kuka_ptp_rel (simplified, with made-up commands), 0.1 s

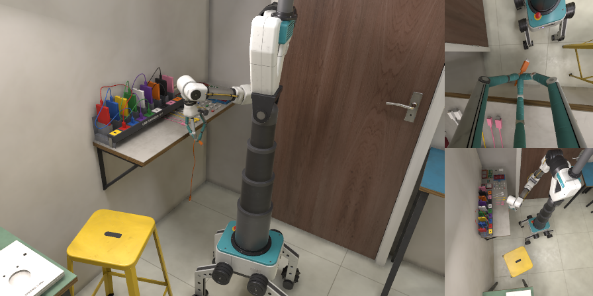R joints 7 20 -42 112 18 -114 -1, 352 -159 808, -12 -16 -98, 67 72 -19, 1, tips 0 -6 200, 6 5 200, -3 6 199. Torso joints 518. Base. Camera -279 1321 1737, 27 -81 -52, -94 -34 4

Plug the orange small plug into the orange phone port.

GRIP(0.0)
